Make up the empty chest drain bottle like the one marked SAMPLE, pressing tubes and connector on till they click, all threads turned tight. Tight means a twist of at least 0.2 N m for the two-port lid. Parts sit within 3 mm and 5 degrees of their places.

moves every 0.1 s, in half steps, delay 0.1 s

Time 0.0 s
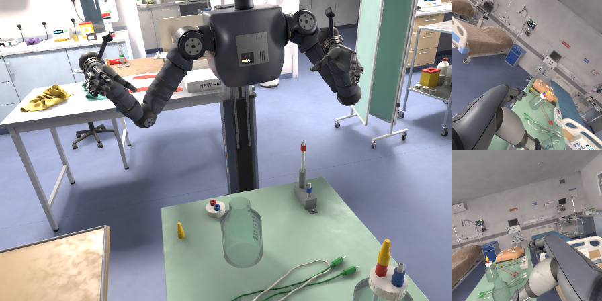C529 R423566466578543455474458413096t515488623i521606624m504606625r487607622l472604602e411622550 L571573483438530428423496564096t515512623i521394624m504394625r487393622l472396602e615623567

hold
R500494500 L500494500
R500480500e500482500 L500480500e499482498
R500464500e500464500 L500464500e500464500
R501452502e499454498 L501452502e501454497
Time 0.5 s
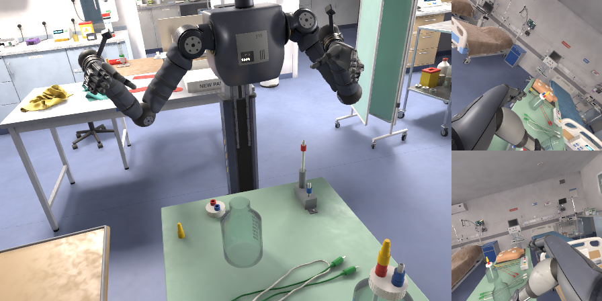C529 R423561466578543455474458413096t515488623i521606624m504606625r487607622l472604602e410618549 L571568483438530428423496564096t515512623i521394624m504394625r487393622l472396602e615619566

R501452502e497454497 L501452502e501454493
R500456500e497456499 L500456500e500458496
R499468498e504464505 L499468498e499464507
R500484500e507478506 L500484500e500478513
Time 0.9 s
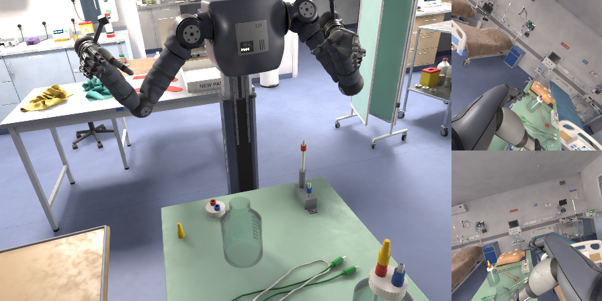C529 R423553466578543455474458413096t515488623i521606624m504606625r487607622l472604602e410611549 L571560483438530428423496564096t515512623i521394624m504394625r487393622l472396602e615612565

hold
hold
hold
hold
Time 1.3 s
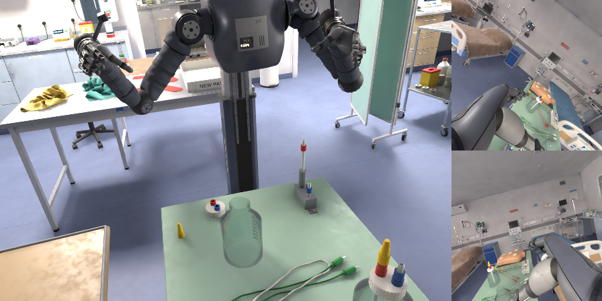C529 R424552466578543455474458413096t515488623i521606624m504606625r487607622l472604602e411608550 L571559483438530428423496564096t515512623i521394624m504394625r487393622l472396602e615609567

hold
B507500497
B519500491
B533499483
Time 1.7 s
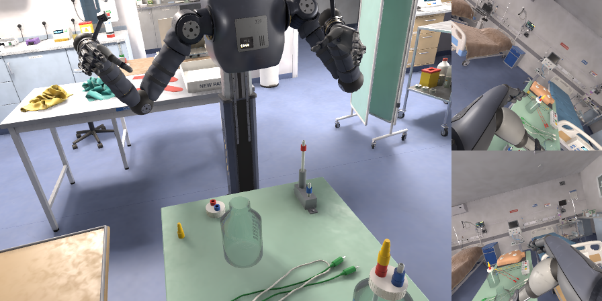C529 R423551466578543455473457414096t515488623i521606624m504606625r487607622l472604602e411608549 L571558482438530428424496564096t515512623i521394624m504394625r487393622l472396602e615609566

B545499477
L500506487 B554499474
R499502494 B559499471
R498500501 B561498469
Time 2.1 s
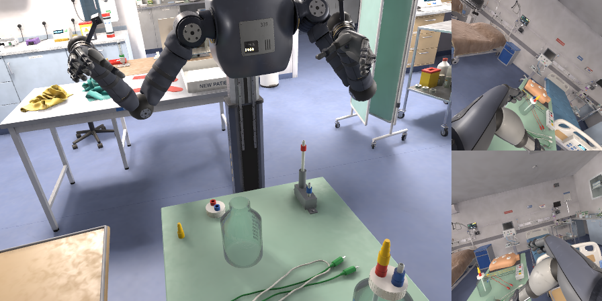C529 R419552449574543449467458416096t515488623i521606624m504606625r487607622l472604602e413608534 L568559453432530433429496570096t515512623i521394624m504394625r487393622l472396602e618609533

B559498470
B552499475
B542499480
B531499485
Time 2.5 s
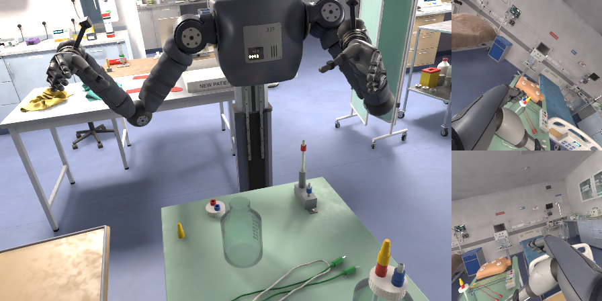C529 R413552435570543443460458418096t515488623i521606624m504606625r487607622l472604602e414608520 L562559426427531439435495576096t515512623i521394624m504394625r487393622l472396602e619609503

R502496508 L501494511 B517500491
hold
hold
hold
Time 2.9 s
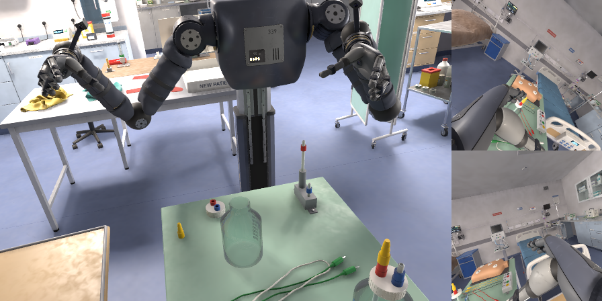C529 R412552433569543442459458419096t515488623i521606624m504606625r487607622l472604602e414608517 L560558423426530440436496577096t515512623i521394624m504394625r487393622l472396602e619609497

hold
R500502496
hold
hold
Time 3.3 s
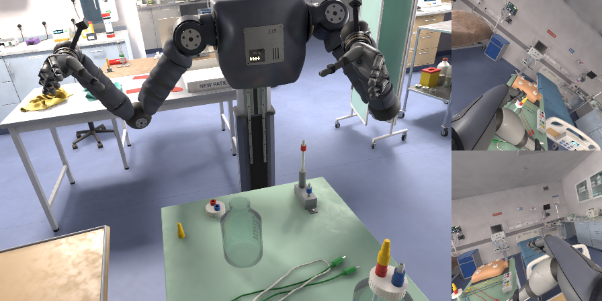C529 R412552433569543442459458419096t515488623i521606624m504606625r487607622l472604602e414608518 L560559422426531440436496577096t515512623i521394624m504394625r487393622l472396602e619609497

hold
hold
Ri501500500r500492501l500499501
Ri502500500m501500500r500462496l502480507
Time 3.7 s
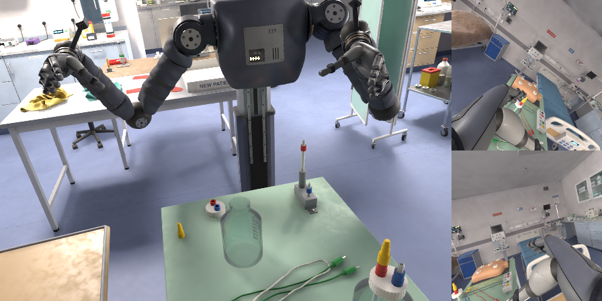C529 R412552433569543442459458419096t515488623i521606624m504606625r487605622l472604602e414608518 L560558423426530440436496577096t515512623i521394624m504394625r487393622l472396602e619609497

Rm502500500r502438471l505448498
Ri502500500m502500500r502448450l507438471
Rr503476452l505461452
Rl502488465
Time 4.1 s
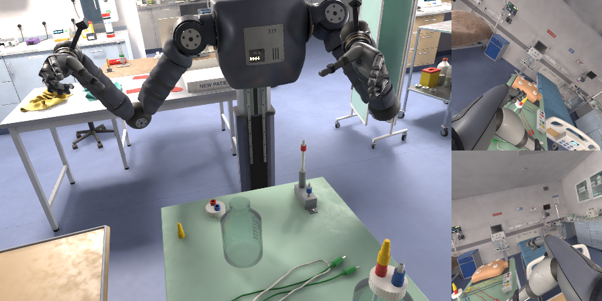C529 R412552433569543442459458419096t515488623i524605624m506606625r490540575l479538577e414608518 L560558423426530440436496577096t515512623i521394624m504394625r487393622l472396602e619609497

Rl500501484
hold
Rr500500499l500501497 Lt500501500i500498500
Lt500507497i500492496m500495498r500498499
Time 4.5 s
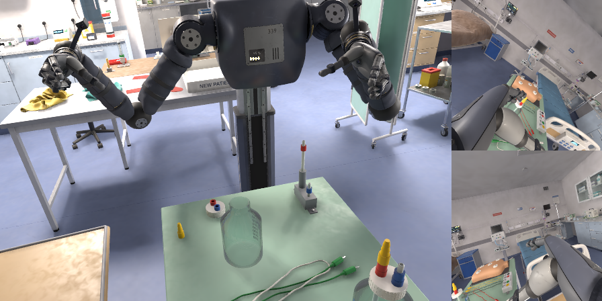C529 R412552433569543442459458419096t515488623i524605624m506606625r490540566l478539561e414608518 L560558423426530440436496577096t515512623i521394624m504394625r487393622l472396602e619609497

Lt498514492i500486492m500487492r500491495l500495497
Lt500519488i500481487m500484489r500488492l499491494
Lt500517488i500481486m500485489r500481486l498484486
Lt501510490i500489490l498484485
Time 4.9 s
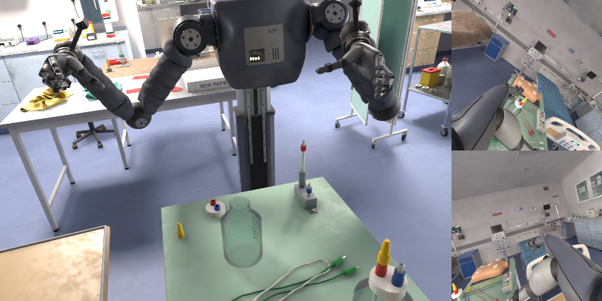C529 R412552433569543442459458419096t515488623i524605624m506606625r490540566l478539560e414608518 L560558423426530440436496577096t515532612i521376613m504377615r487380613l471387596e619609497

Li500494494m500492494r500490492
Lt500501498
Lm500497497r500498498l499497497
R512516503502498504500t500508501i500492501m500492500 L504500480500504500500t500500501i500501500m500501500r501500500l500499499
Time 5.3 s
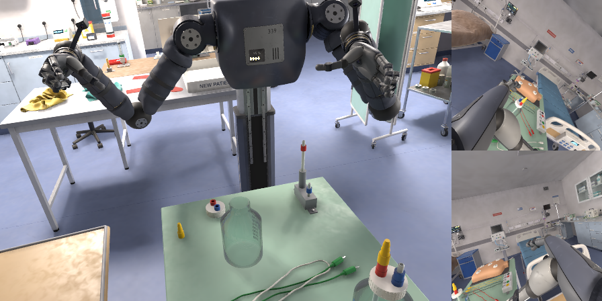C529 R412552433569543442459458419096t515488623i524605624m506606625r490540566l478539560e414608518 L560558423426530440436496577096t515536607i521370607m504370609r487370605l470376584e619609497

R536548506506494508500t500511501m500489500 L507498444500510500500m500501500r500501501
R557576509511488515500t500507501i500493501m500495500 L502514418498518501500
R571592511516484521500i500499500 L482544409498526501500
R577596513518482525500t500509501i499495500m500496500r500500499l501500499 L461574421498532501500
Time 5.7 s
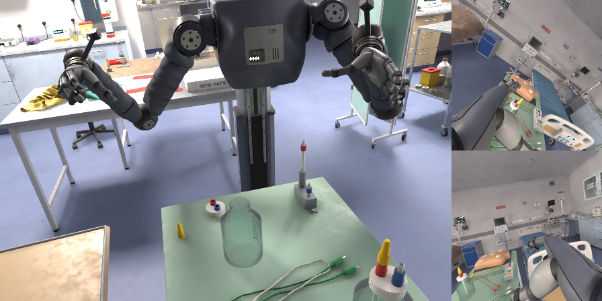C529 R423567435568554451469460413086t515497624i524597626m506599625r490540566l478539560e421613524 L559563408419530450447496585096t515536607i521371608m504371609r487370606l470375584e619608495

R577598515518480525500t500501500i500499500m500497500r499500500 L445590444496532502500e494510511
R577598515517480527500t500511501i500495501m500494500r500500499 L437602463496532502500
R579598514516478530500t500497499i500501500m501500500r500500501 L435606475498530501500
R579598514515478533500t500496499m500501500 L437606483498528501500
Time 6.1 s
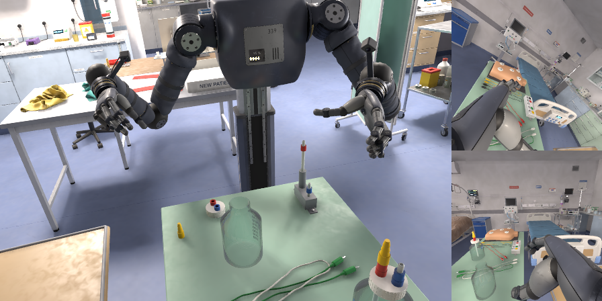C529 R440589439561573469491468406074t515505625i524593626m506593625r490540565l479539559e427616533 L546583399409529471469498595096t515536607i521371608m504371609r487371606l470375584e618609497

R579600514515478533500 L435608488498528501500
R579600514513478534500 L435608493498528501500
R579600514512476536500e516504519 L437608496498528501500
R579600514511476537500 L439610497498526501500
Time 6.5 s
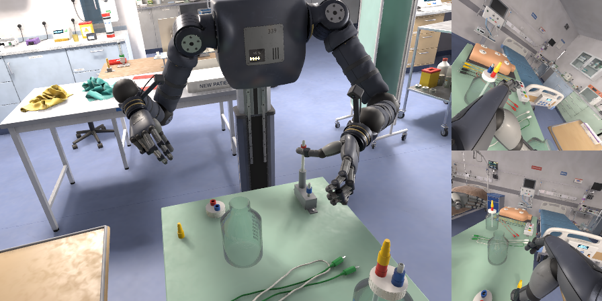C529 R456612443544589486514478403082t515499624i523595626m506595625r490540566l479539559e430617540 L532606398404528490489499599096t515536607i521371608m504371609r487371606l470375584e616609494

R579600514511476537500 L442612498498524501500
R579604514509476538500 L445614499500524500500
R575606514506476541500 L446614503500524500500
R565598512502476539500e525514493 L455604503498522501500
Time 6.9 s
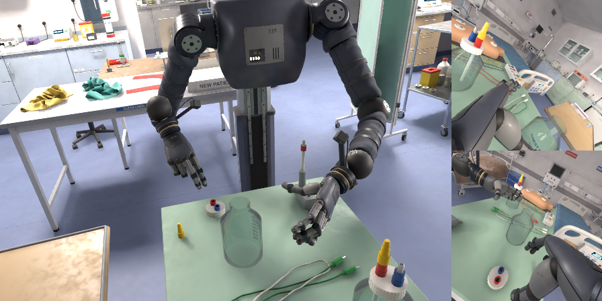C529 R472635446517598498536492407082t515498624i523595626m506595625r490540566l479539559e433618540 L520630398404526508508499600096t515536607i521371608m504371609r487371606l470375584e602613491

R548584509502478532500e523514494 L472588502498518501500
R529558506500486524500 L487560501498512501500
R512526503 L496526502
R503504501499498503500
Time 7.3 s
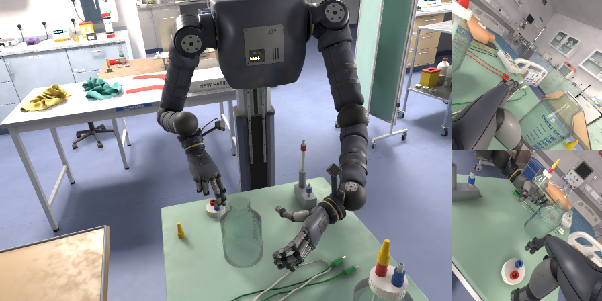C529 R479648447500600500547500411082t515498624i523595626m506595625r490540566l479539559e437620539 L516643399405525517517500599096t515536607i521371608m504371609r487371606l470375584e590614488

hold
L500500500
R500512500t500506500i500496500m500495500 L487502501t500495505i500504504m500504504r500505504l501504505
R501536502 L465500505
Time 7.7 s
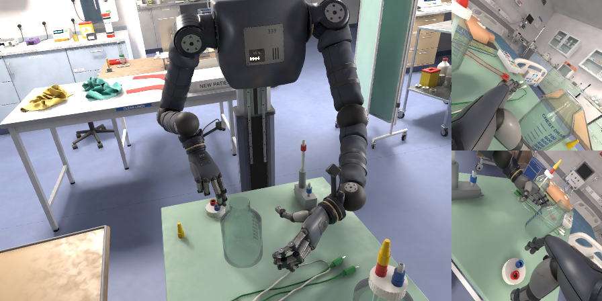C529 R479648448500600499547500412079t515500624i523594626m506594625r490540566l479539559e437620539 L515643399405526516517500599096t515535609i521372609m504371610r487372607l470376585e590614488

R502548504t500506500i500496500m500495500 L445500510t500495504i500505504m500505504r500505504l501505505
R501544502t500506500i500496500m500495500 L435498512t500496502i500506504m500505504r500504504l501505505
R500532500t500506500i500496500m500495500 L441498510i500505504m500505504r500504504l501504504
R500520500t500505500i500496500m500495500 L455500508t500498501i500504503m500505504r500505504
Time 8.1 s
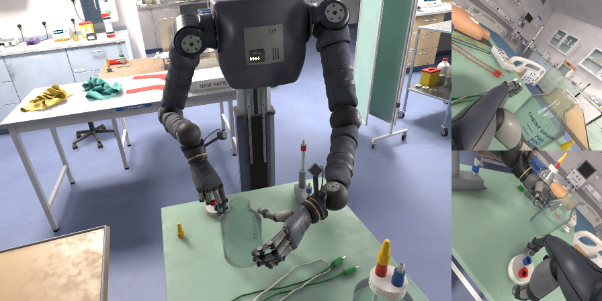C529 R479657448500600500547500412065t515508624i523588626m506587625r490540566l479539559e438620542 L503643401405526516517500599096t515529613i521379614m504378615r487378612l471383592e584614488

R502510499t500505500i500496500m500495500 L474502505t500498501i500504503m500505503r500506504l501504504
Rt500505500i500496500m500495500 L490500502t500498501i500505503m500505503r500506504l500505504
Rt500504500i500496500m500495500 Li500504503m500505503r500506504l500505504
Rt500499500i500496500m500498500 Lt500499501i500504503m500504503r500506503l500505503
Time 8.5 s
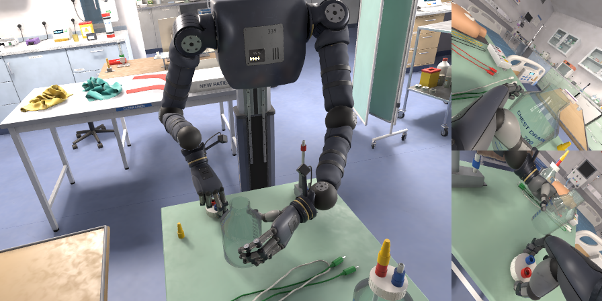C529 R479659448500600499547500412055t515512624i523583626m506582626r490540566l479539559e438620542 L499643402405526516517500599096t515526615i521385618m504384619r488385618l472389597e582614488

Ri500495500m501500500 L500500500t500497503i500504503m500504503r500506503l500505504
Ri500496500 Lt500495503i500505503m500504503r500506503l500505504
R500486500502498499500i500499500 Lt500495503i500506503m500505503l500505503
R500462500502494499500t500509500i500497500m500496499r500500499 Lt500495503i500506503m500505503r500504501l500505503
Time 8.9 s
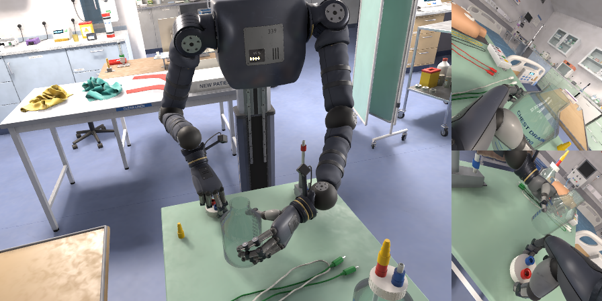C529 R479658448500600500547500412056t515510624i523580626m507582626r490540566l479539559e438620541 L499643402405526516517500599096t515521618i521390622m504390623r488393621l472395602e582614488

R502434495500482500500t501518498i500494499m499492498r500500497l500500498 Lt500496503m500505502r500505500
R504410489500464500500t501524497i499490499m499489498 Lt500494503i500504502m500505501r500505500l500500501
R508406483500448500500t501521497r500500497l501500497e436480410 Lt500493503m500505500r500505500
R510418478500442500500t501522496i499489498m500486497r500500497e447476399 Lt500493503i500503501m500505500r500506500l500501501
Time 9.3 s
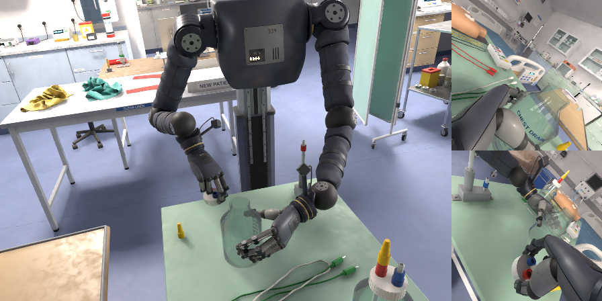C529 R480641446500600500567500426049t516515624i524577625m506582625r490540563l479539557e428617529 L499643402405526516517500599096t515515622i521395624m504396625r488399621l472398603e582614488

R510432473500442500500m500485497r500500497l501500498e457474397 Li500503501m500505500r500506500l500504502
R512444473502442499500i499492499r500500497l500500498e468474398 Lt501500500i500498499m500505500r500506500l500504502
R513452472502440499500e483474402 Lm500505500r500501500l500502501
R513458470500440500500t500521496r500501497l500500498e497474407 Lt500498500i500501500m500501500r500501500l500498499
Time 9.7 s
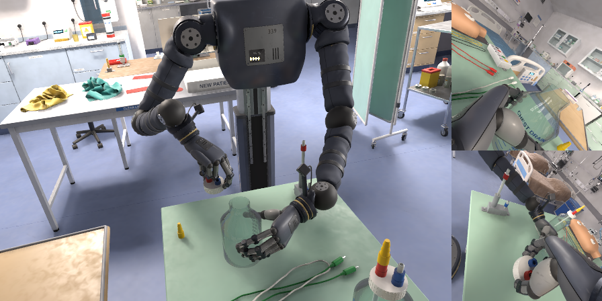C529 R482629441500600500590500457048t516515624i524576625m506581625r490540560l479540554e421613512 L499643402405526516517500599096t515515622i521395624m504401625r488403621l472401605e582615488

R512462468500442500500e505476412 Lt500489503i500508502m500501500r500502501l500502501
R513468470502442499500l500501498 Lt500480505i500512504m500503501r500503501
R514472469502442499500r499501498 Lt500475505i500513503m500506500r500504501
R513474467500442500500e517466417 Li500510502
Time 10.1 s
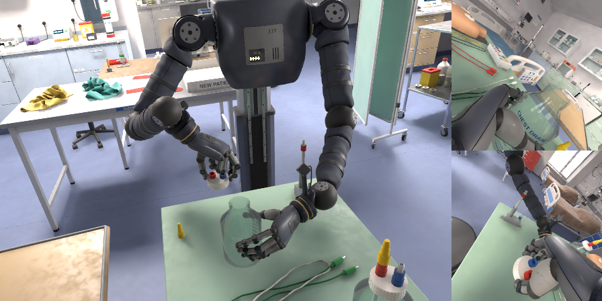C529 R485621434500600500600500505048t516515624i523576625m506581625r490541557l479540552e423606488 L499643402405526516517500599096t515511623i521399626m504402625r488402622l472403606e582614488

R513478467499442498500e504448419 Lt500475505i500514502m500510500l501503501
R513480467500442500500t499521496m501486497r500502499l500501499e498434419 Li500513501
R513482467500444500500e504430423 Li500512501
R512484468500444500500e513432428
